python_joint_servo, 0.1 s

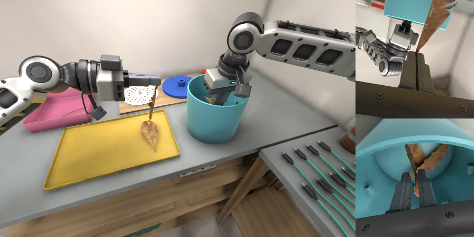R joints 94 51 -86 109 87 -90 52, 455 -202 967, 17 2 -98, -11 99 0, 12. L joints 61 41 -55 109 112 -40 -36, 447 -20 1075, 13 -97 -20, 99 13 0, 1. Torso joints 371. Base. Head -10 43. Camera 121 -15 1249, 71 -13 -69, -18 -98 0
right.servo_j([1.642, 0.886, -1.500, 1.902, 1.519, -1.564, 0.906])
right.gripper.move(0.012)
left.servo_j([1.067, 0.712, -0.957, 1.905, 1.953, -0.695, -0.635])
left.gripper.move(0.001)
torso.move(0.371)
base.move(0.000, 0.000, 0.000)
head.move(-0.181, 0.757)

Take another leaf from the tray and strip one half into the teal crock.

right.servo_j([1.630, 0.886, -1.506, 1.904, 1.507, -1.552, 0.909])
right.gripper.move(0.031)
left.servo_j([0.979, 0.723, -0.925, 1.997, 1.883, -0.645, -1.022])
left.gripper.move(0.000)
